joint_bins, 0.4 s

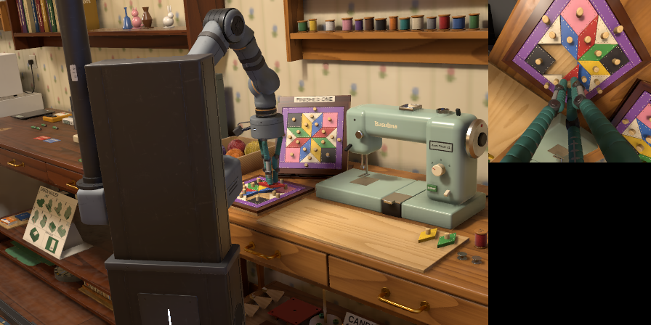R joints -33 57 45 102 -10 38 2, 541 -70 818, 0 0 -100, 58 82 0, 10. Torso joints 736. Base. Camera -1140 -462 1376, 93 26 -28, 25 -97 -8

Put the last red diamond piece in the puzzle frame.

128 128 133 128 130 122 125 2 128 128 128 128
